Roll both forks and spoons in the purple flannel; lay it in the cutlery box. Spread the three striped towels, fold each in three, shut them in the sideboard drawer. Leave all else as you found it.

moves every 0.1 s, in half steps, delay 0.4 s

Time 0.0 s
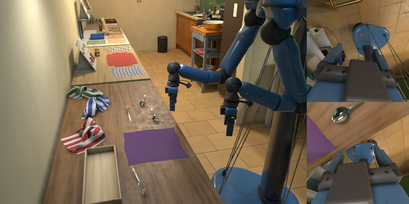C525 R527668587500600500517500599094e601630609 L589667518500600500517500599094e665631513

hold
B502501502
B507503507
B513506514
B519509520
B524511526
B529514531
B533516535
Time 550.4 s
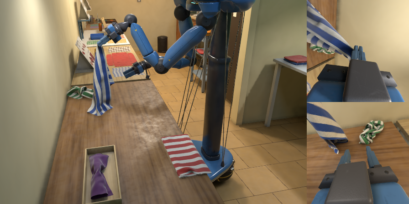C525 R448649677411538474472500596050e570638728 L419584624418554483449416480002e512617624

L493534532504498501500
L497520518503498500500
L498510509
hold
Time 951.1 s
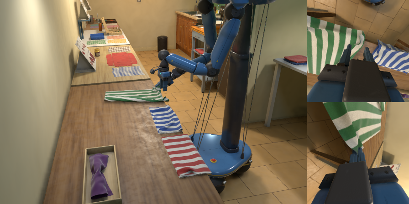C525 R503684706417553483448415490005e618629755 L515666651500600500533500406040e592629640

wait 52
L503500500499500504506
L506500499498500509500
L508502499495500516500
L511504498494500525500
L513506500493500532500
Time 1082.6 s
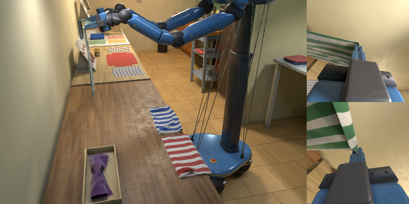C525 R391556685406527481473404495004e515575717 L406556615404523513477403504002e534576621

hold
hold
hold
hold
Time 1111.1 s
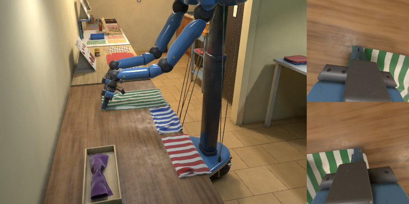C525 R407686679460591492480499598000e503618714 L416686622460591492480500598003e518616627

R501504496 L500506507
R500504493 L500506507
R500504493 L498506509
R502504494 L498506509
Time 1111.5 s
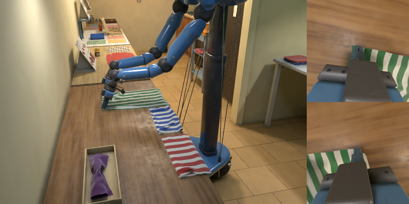C525 R407686678460591492480499598000e503618713 L416686624460591492480500598003e517616628

R502504494 L500506507
R501504496 L501506506
R501504496 L501506506
R501504496
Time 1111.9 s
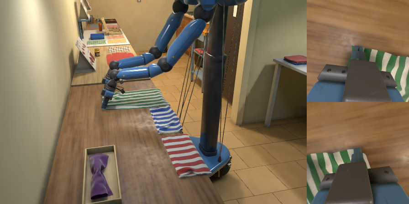C525 R408686677460591492480499598000e503618713 L416686625460591492480500598003e517615628

L500506503
hold
hold
R499504502
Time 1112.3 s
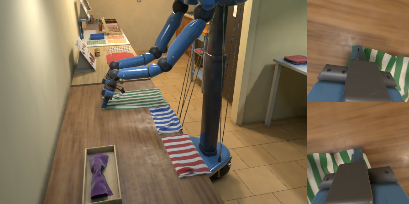C525 R408686676460591492480500598000e503618712 L416686626460591492480500598003e517615628

R498504506
R496504512
R494502518
R492502521
R492502524
R494502525
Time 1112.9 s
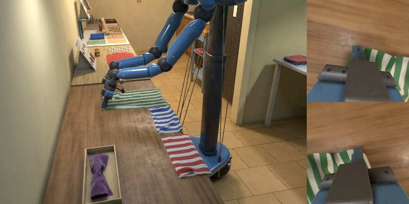C525 R408686676460591492480500598000e503618712 L415686626460591492480500598003e517615628

R494502525
R494500518
R496498509
R498492503
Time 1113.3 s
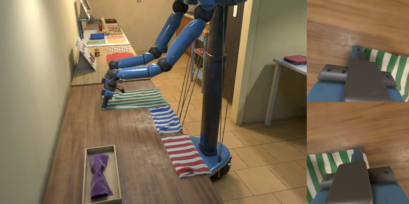C525 R406686681460591492480500598000e503618715 L415686626460591492480500598003e517615628

R499486502
R500488500
R500492500
R500496500
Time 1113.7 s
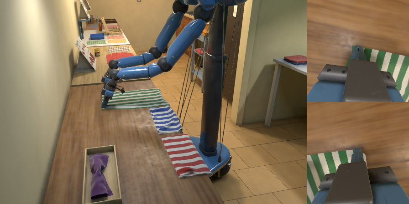C525 R406685684460591492480500598000e503619716 L415686626460591492480500598003e517615628

R498498499
hold
hold
hold
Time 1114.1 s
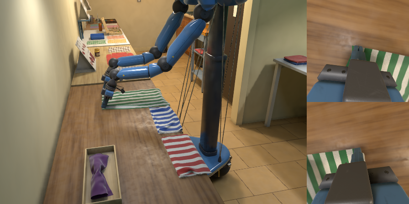C525 R406683684460591492480500598000e504619716 L415686626460591492480500598003e517615628

hold
hold
R497502500
hold
R498500499
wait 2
R501496498500500500540
